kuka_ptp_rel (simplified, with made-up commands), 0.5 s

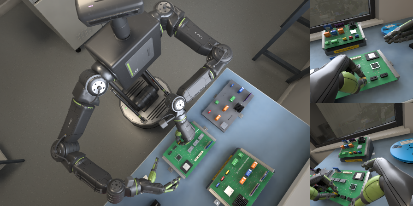R joints 27 69 -20 98 115 -49 22, 497 -282 104, -2 85 -53, 100 3 1, 96, tips 15 -12 123, 21 106 124, 4 106 125, -13 107 122, -28 104 102. L joints 82 7 -88 103 -143 77 -69, 465 -155 53, 8 -45 -89, -100 -6 -6, 0, tips 16 -40 123, 17 -52 125, 6 -45 63, -10 -43 56, -22 -42 51. Torso joints 335. Base. Camera 433 -226 842, -23 17 -96, 74 67 -6

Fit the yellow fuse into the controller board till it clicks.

R: PTP_REL {A1 0.14, A2 -0.13, A3 -0.08, A4 -0.18, A5 -0.05, A6 -0.12, A7 -0.03}
L: PTP_REL {A1 -1.34, A2 0.11, A3 -1.30, A4 -0.28, A5 -1.73, A6 -1.00, A7 0.67}
